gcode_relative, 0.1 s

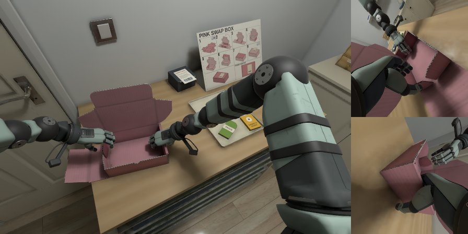R 514 -62 23, 32 2 -95, 7 100 4, 55, tips 12 6 104, 17 74 105, 3 73 105, -11 75 102. L 518 154 88, 16 -5 -99, -4 100 -5, 45, tips 13 -10 104, 18 -67 105, 4 -67 105, -11 -67 102. Base. Head -14 49. Camera 132 -20 636, 64 -16 -75, -25 -97 0

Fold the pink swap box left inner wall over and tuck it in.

T1 G91 G1 X-0.4 Y0.9 Z-0.8 A-0.6 B0.5 C0.0 S65.4
T2 G91 G1 X-0.4 Y9.4 Z6.3 A-3.4 B1.6 C-0.2 S45.4
